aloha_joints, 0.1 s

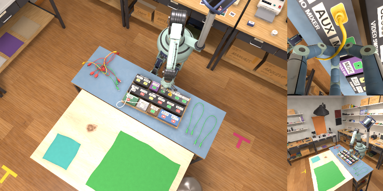R joints -21 17 115 -5 40 74, 383 155 66, -1 0 -100, 65 -76 -1, 0, tips 0 -8 134, 7 4 135, -7 4 134. Torso joints 255. Base. Camera 1095 351 1626, -34 -18 -92, -52 85 2
[-0.369, 0.300, 2.011, -0.080, 0.697, 1.293, 0.00, 0.000, -0.008, 0.134, 0.007, 0.004, 0.135, -0.007, 0.004, 0.134, 0.255, 0.000, 0.000, 0.000]

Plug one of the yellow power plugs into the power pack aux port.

[-0.371, 0.267, 1.993, -0.076, 0.749, 1.290, 0.00, 0.000, -0.002, 0.129, -0.004, -0.002, 0.127, 0.004, -0.002, 0.126, 0.255, 0.000, 0.000, 0.000]
